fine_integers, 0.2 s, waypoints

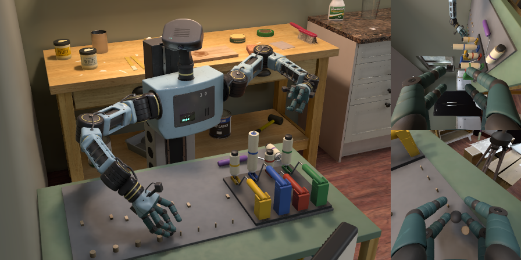R 630 -401 56, 55 50 -67, 66 -75 -1, 29, tips 19 -23 131, 19 23 131, -19 18 134, -19 -18 134. L 364 308 177, 49 -87 -1, -2 0 -100, 34, tips 18 26 131, 19 -25 130, -19 -25 131, -19 25 131. Base. Camera 1610 -910 950, -76 46 -46, 53 85 -1
63000,-40127,5605,-24603,-9299,-10907,2938,1866,-2272,13104,1857,2286,13081,-1857,1790,13378,-1857,-1797,13390,36385,30845,17713,-5281,19433,-19312,3449,1837,2582,13060,1857,-2488,13042,-1857,-2526,13073,-1857,2535,13059,0,0,0

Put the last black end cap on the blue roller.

60270,-31112,11416,-25075,-8522,-11236,2889,1866,-2267,13108,1857,2218,13084,-1857,714,13075,-1857,-805,13125,36326,30895,17722,-5280,19420,-19321,3519,1836,2587,13056,1857,-2497,13036,-1857,-2535,13067,-1857,2545,13053,9,-17,11
